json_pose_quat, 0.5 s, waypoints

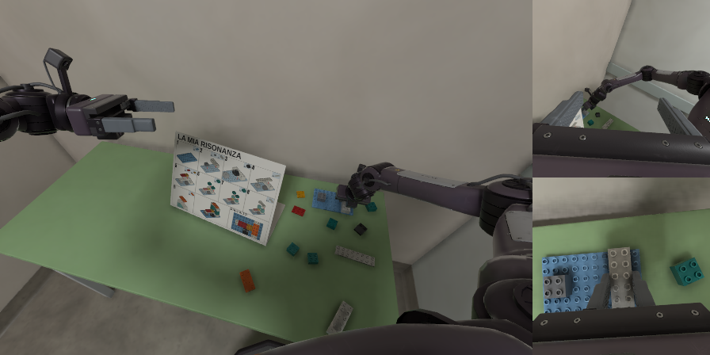R 548 -472 28, 36 -22 -91, -51 -86 0, 30. L 538 69 516, -21 -98 -7, -94 18 30, 110. Base. Head -16 48. Camera 131 -22 751, 64 -18 -75, -28 -96 0
{"right": {"position": [0.548, -0.472, 0.028], "rotation": [0.058, 0.942, -0.257, 0.209], "gripper": 0.030}, "left": {"position": [0.538, 0.069, 0.516], "rotation": [0.589, 0.540, -0.493, 0.344], "gripper": 0.110}, "base": [0.000, 0.000, 0.000], "head": [-0.279, 0.839]}

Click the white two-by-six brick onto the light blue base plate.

{"right": {"position": [0.545, -0.471, 0.027], "rotation": [0.058, 0.942, -0.257, 0.208], "gripper": 0.040}, "left": {"position": [0.537, 0.069, 0.517]}}
